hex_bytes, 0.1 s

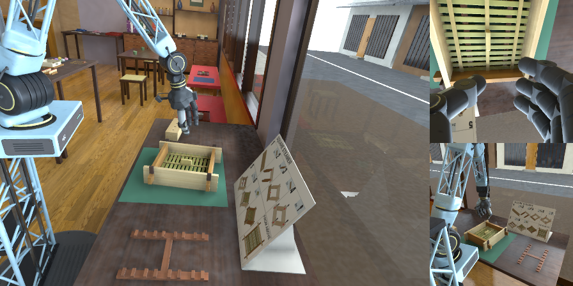R -78 431 1002, 22 96 17, 7 -19 98, 40, tips 0 -33 176, 30 31 179, 0 30 178, -30 31 178. Camera 663, 4 45 89, 100 -9 0

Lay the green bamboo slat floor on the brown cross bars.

done
